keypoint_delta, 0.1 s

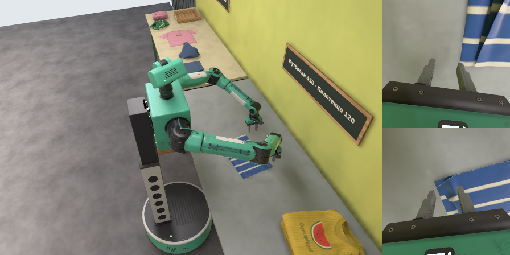R 438 1433 1198, -1 100 0, -95 -1 -30, 43. L 374 1435 1508, 1 100 0, -98 1 -22, 43. Base. Camera 2297, -4 68 74, 100 6 0

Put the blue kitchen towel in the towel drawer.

R480487497501500508498500491 L502494491500500506502500494 B500500500
